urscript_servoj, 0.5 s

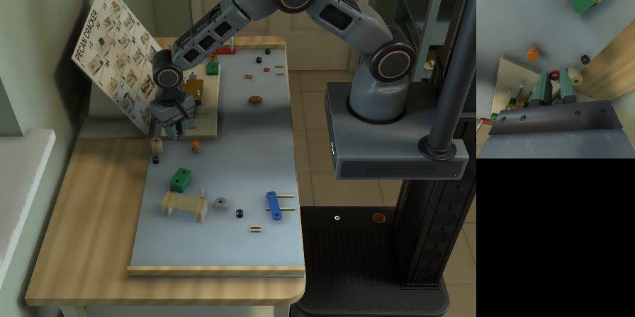R joints -10 44 85 0 51 -124, 581 90 89, 0 1 -100, 73 68 1, 17. Torso joints 518. Base. Camera 375 1151 1025, 3 -71 -70, -100 -2 -2
servoj([-0.1698, 0.7720, 1.4818, 0.0074, 0.8830, -2.1562])
rq_move(209)
set_torso([0.518])
set_base([0.000, 0.000, 0.0000])

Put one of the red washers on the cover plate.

servoj([0.0569, 0.6615, 1.6354, 0.0047, 0.8451, -2.0396])
rq_move(255)
set_base([0.000, 0.000, 0.0005])
